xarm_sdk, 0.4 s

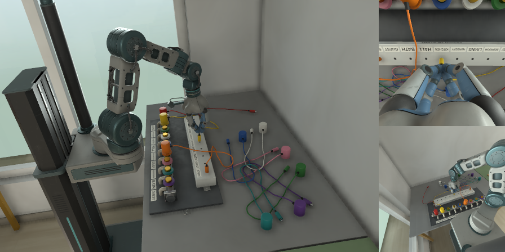R 422 33 112, 6 0 -100, 73 68 4, 0, tips 0 -8 160, 11 0 160, 0 11 159, -12 0 160. Base. Camera 291 -1046 782, 7 85 -52, 98 -14 -10
arm.set_servo_cartesian([422.0, 32.8, 112.1, 177.7, 2.2, 133.0])
arm.set_gripper_position(0)
arm.move_thumb(0.0, -7.7, 160.2)
arm.move_index(11.4, 0.0, 160.3)
arm.move_middle(0.0, 10.7, 159.3)
arm.move_ring(-11.9, 0.0, 159.8)
base.move(0.0, 0.0, 0.0)

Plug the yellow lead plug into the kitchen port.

arm.set_servo_cartesian([423.4, 32.7, 99.6, 177.7, 2.3, 132.9])
arm.move_thumb(0.0, 3.6, 154.0)
arm.move_index(-2.3, 0.0, 153.1)
arm.move_middle(0.0, -1.2, 153.3)
arm.move_ring(1.6, 0.0, 153.4)
